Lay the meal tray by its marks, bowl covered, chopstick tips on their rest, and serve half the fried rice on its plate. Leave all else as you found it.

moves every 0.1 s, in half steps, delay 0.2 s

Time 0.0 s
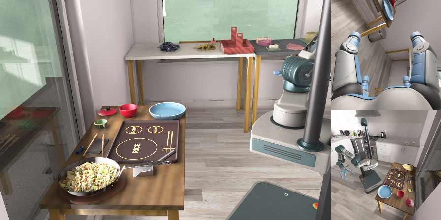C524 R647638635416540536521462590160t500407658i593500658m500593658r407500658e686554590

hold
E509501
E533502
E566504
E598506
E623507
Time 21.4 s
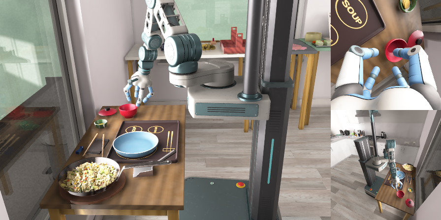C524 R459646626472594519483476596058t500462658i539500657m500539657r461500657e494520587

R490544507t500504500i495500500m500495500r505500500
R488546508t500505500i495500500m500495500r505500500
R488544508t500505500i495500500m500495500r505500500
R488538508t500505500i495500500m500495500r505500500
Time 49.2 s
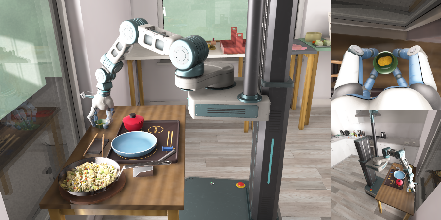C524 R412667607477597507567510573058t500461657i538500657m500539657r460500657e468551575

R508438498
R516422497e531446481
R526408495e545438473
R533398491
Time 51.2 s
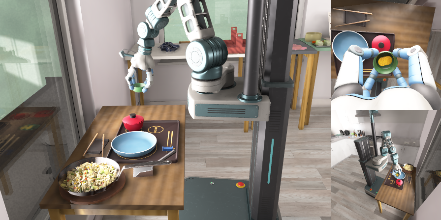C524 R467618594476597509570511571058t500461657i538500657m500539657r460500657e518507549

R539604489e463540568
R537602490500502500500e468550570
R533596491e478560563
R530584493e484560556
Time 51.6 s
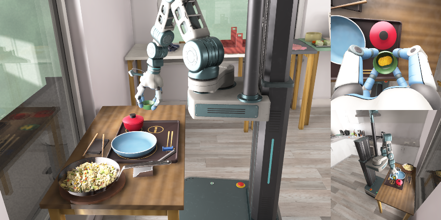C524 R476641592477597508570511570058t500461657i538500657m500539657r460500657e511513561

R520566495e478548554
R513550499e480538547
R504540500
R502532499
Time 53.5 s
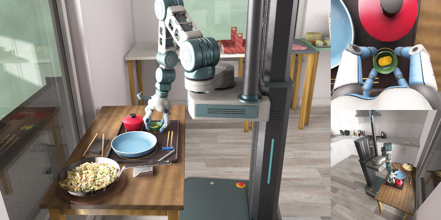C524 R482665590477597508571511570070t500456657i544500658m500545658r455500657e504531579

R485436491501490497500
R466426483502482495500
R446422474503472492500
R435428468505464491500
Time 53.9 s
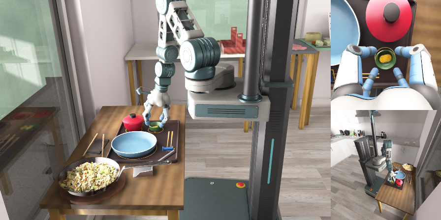C524 R481657589477597508569510572071t500455658i545500658m500545658r455500657e506523573

R432440467505462491500
R432456467505462491500
R434472471505462491500
R434486471503462492500
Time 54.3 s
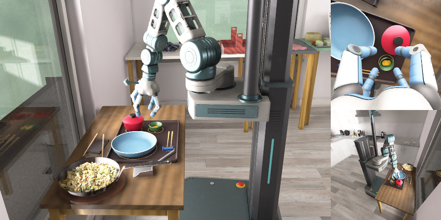C524 R469642583481598507550504586071t500455658i545500658m500545658r455500657e504513557

R438496471503462492500
R439500473504462494500e469516486
R439500473502462495500e467518486
R438500471501462493500e466520487
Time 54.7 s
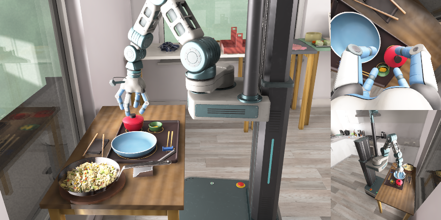C524 R456638577486599505525498597071t500455658i545500658m500545658r455500657e498514551

R438500471501462493500
R438500471502462495500
R439500473502462495500
R439506473501462493500
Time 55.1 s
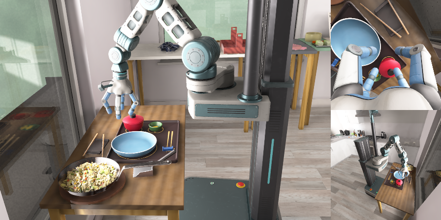C524 R443638571490599503497496600071t500455658i545500658m500545658r455500657e491518549

R437510472499462494500
R436518470499462494500
R435526468500462496500
R433534469500464496500
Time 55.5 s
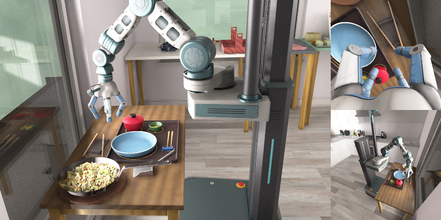C524 R430639565495600502469496595071t500455658i545500658m500545658r455500657e482523547

R436538470498464496500
R444536475498470496500
R458528480498478496500
R474518487499486498500
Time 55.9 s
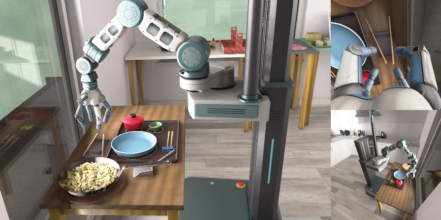C524 R417646558498600501445498584071t500455658i545500658m500545658r455500657e470532546

hold
hold
hold
hold
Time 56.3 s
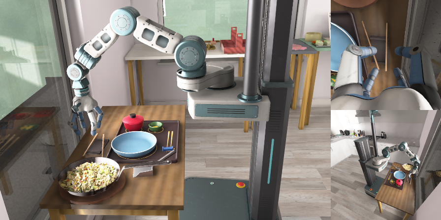C524 R411650555501600500436500577071t500455658i545500658m500545658r455500657e464537546

R498506501t500507500i494500500m500494500r505500501
R498510501t500513500i488500500m500488500r511500501
R498514501t500513500i488500500m500488500r512500500
R500514500t500513500i488500500m500488500r513500500
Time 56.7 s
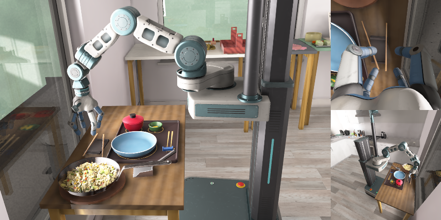C524 R411650555500600500436500577069t500456658i545500658m500545658r455500657e464538546

R500514500501502502500t500506500i488500500m500488500r513500500
R498512501t500506500i495500500m500495500r506500500
R500512500t500504500i495500500m500495500r506500500
R498512501t500504498i496500498m500496498r504500498
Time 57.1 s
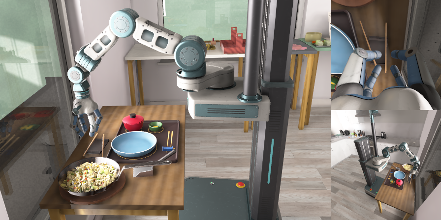C524 R410653555500600500436500577039t500472658i530500658m500530658r470500658e463539546

R500514500t500507497i491500496m500491496r509500496
R500514500502500499500t500501500i498500500m500498500r501500500
R500512500t500498501
R498512501i503500502m500503502
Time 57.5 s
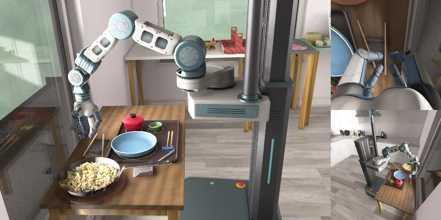C524 R410656555500600501437499577028t500477656i524500656m500524656r477500656e462541546

R500514500
R500518500e497516499
R499526498e497526497
R500536500e496526500
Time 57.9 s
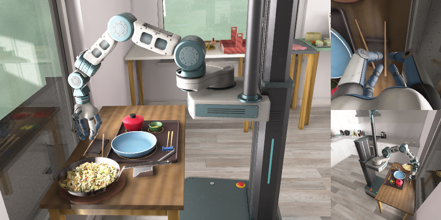C524 R410659556500600501437499577030t500475657i524500657m500524657r476500657e461543546

R498538501
R501532502
R500518500
R500506500
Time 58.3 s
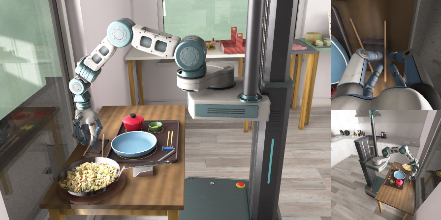C524 R410665556500600501437499577030t500475657i524500657m500524657r476500657e460548546

hold
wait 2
Rt500505500i496500500m500496500r505500500
hold
Ri496500500m500496500r505500500
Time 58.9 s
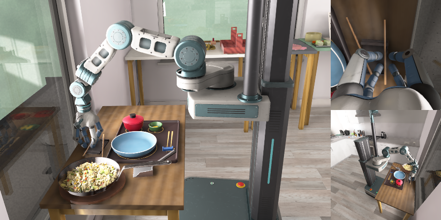C524 R410668556500600501437499577030t500475657i524500657m500524657r476500657e459550546

Rt500505500i496500500m500496500r505500500
Rt500505500i496500500m500496500r505500500
Rt500505500i496500500m500496500r505500500
Rt500505500i496500500m500495500r505500500
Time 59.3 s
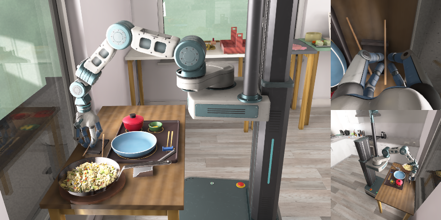C524 R410668556500600501437499577021t500480657i520500657m500520657r481500658e459550546

Rt500505500i496500500m500496500r505500500
Rt500505500i495500500m500495500r505500500
Rt500505500i495500500m500495500r505500500
R500500500500502500500t500500499i501500500m500501500r506500500
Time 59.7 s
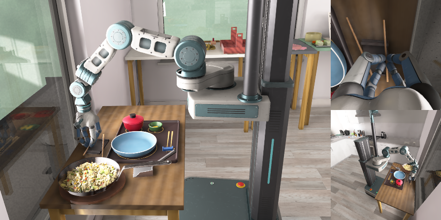C524 R410668556500600501437499577009t500487658i516500657m500515657r487500658e459550546

Rt500503498i497500498m500497498r504500497
Rt500506496i492500495m500492495r509500494
Rm500492496
Ri493500497
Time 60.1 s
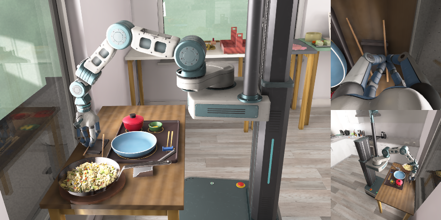C524 R410668556500600501437499578006t500488658i514500657m500513657r490500658e459550546

Rt500506497i494500497m500493496r509500495
Rt500507497i493500497m500492496r510500495
Rt500504501i499500502m500503502r504500501
hold
Rt500494500i508500501m500506501r492500500
Rt500488499i514500500m500509500r488500498
Ri516500500
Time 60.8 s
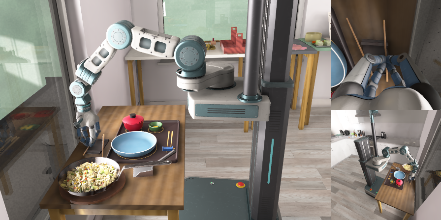C524 R410667556500600501437499578005t500489659i510500657m500514658r490500659e459550546

Ri510500500
Ri502500500
hold
Ri498500500
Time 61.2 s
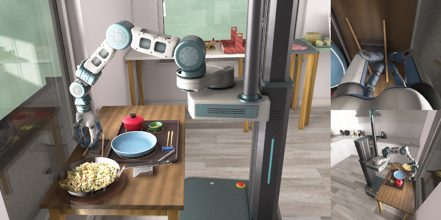C524 R410668556500600501437499578024t500478658i524500657m500522658r479500657e459550546

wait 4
R499502498496498502500
R498502496494496501500
R498502496491494500500
R498502496491494500500
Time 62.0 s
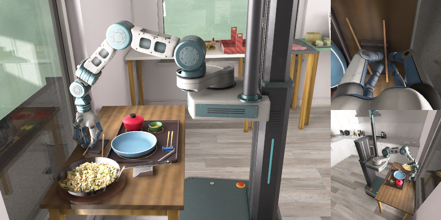C524 R410668555499600501437499578026t500478658i523500657m500522658r478500657e459550547

R498502496492496502500
R498502496494496501500
R499500498496498500500
hold
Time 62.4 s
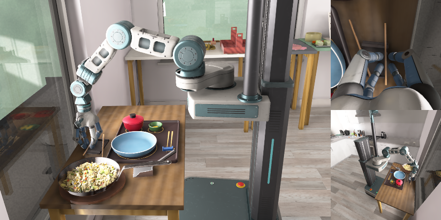C524 R410668554499600495434503575026t500478658i523500657m500522658r478500657e458550549

hold
hold
Rt500506499i495500500m500495499r504500500
Rm500495499
Rt500506500m500495500r504500500
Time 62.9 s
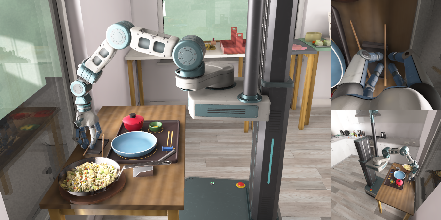C524 R409668554499600493433505574026t500478658i523500657m500522658r478500657e458550550

Rt500504500i495500500m500496500r504500500
Rt500504500i495500500m500496500r504500500
Rt500505500i495500500m500496500r504500500
Rt500505500i495500500m500496500r504500500
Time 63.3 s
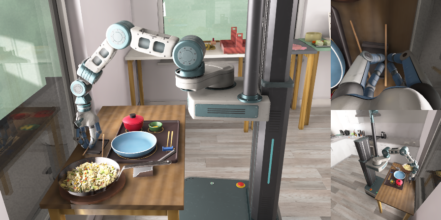C524 R409668554499600493433505574014t500484658i518500657m500517657r482500657e458551550

Rt500499500i501500500m500501500r504500500
Rt500501499i498500499m500499500r501500500
R500502500t500506497i493500496m500493497r505500497
Rt500510495i486500493m500487494r510500494
Rt500511494i483500491m500484491r514500492
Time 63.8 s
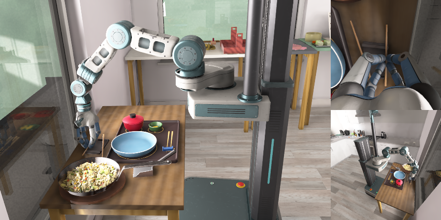C524 R409668554499600493433505574009t500487658i515500658m500515658r486500658e458550550

Rt500509495i487500493m500487493r511500494
Rt500505498i493500497m500494497r506500497
Rt500505498i492500496m500493496r507500496
Rt500501502i499500502m500499502r500500502
Rt500502501r501500502
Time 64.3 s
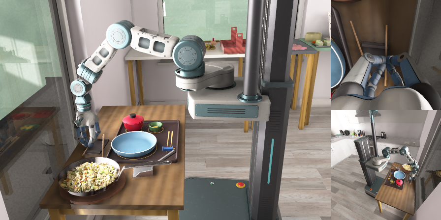C524 R409668554499600493433505574001t500491656i510500656m500510656r489500655e458550550

Rt500492501i509500502m500508502r492500502
Rt500486500i511500500m500510500r491500500
Rt500485499
Rt500491500i507500500m500507500r494500500
Rt500499500i503500500m500503500r495500501
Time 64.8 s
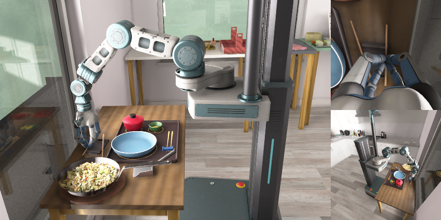C524 R409668554499600493433505574013t500484658i516500658m500516658r484500658e458550550

Rt500502500i501500500m500501500r496500501
Rt500503500r496500501
hold
hold
Rr497500501
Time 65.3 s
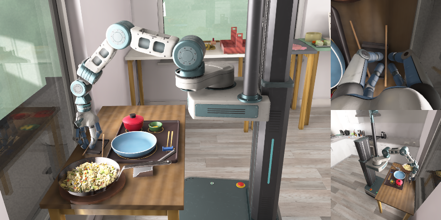C524 R409668554499600493433505574025t500478657i522500658m500522658r479500657e458551550

hold
R500504500
R500508500
R502510499
R502510499r497500502
R500510500
R499510498
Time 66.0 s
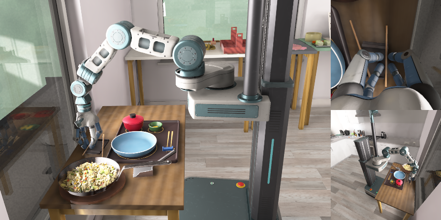C524 R410669554500600493434505575024t500479657i522500658m500522658r480500656e458551550

R499510498r495500504
Rr494500504
hold
R499510498498500496500r493500504
R497510497500500491500
R495508498503500488500r492500504
R496506500506500484500
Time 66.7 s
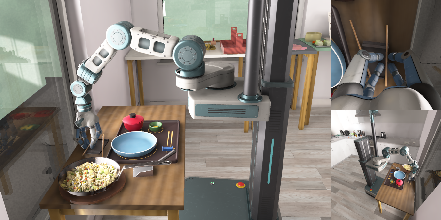C524 R410668554501600494434505575024t500479657i522500658m500522658r480500656e458551550

R496506502506500484500
R496504502505500487500r493500503
R498502501504500489500
hold
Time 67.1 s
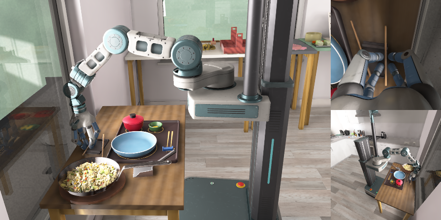C524 R409669554511599497434509575024t500479657i522500658m500522658r479500658e454555549

Rr496500501
Rr497500501
Rr499500500
Rt500505500i495500500m500494500r508500499
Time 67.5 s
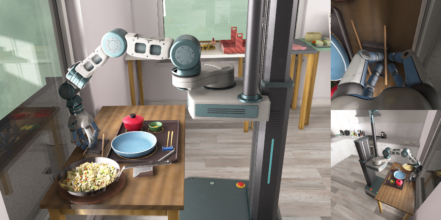C524 R409669554516599499435511575024t500479657i522500658m500522658r475500659e453557548

Rr509500498
Rt500505500i495500500m500494500r509500498
Rt500505500i495500500m500494500r508500499
Rt500505500i495500500m500494500r507500499
Rt500500499i495500500m500499500r506500500
